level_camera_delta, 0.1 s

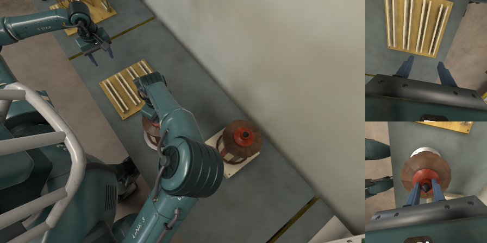R -73 676 298, 0 100 0, 52 0 85, 29. L -316 671 551, 0 100 0, -82 0 -58, 61. Base. Camera 871, 2 93 38, 100 -2 0

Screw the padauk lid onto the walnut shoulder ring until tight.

R501502499500501500471 L500500500
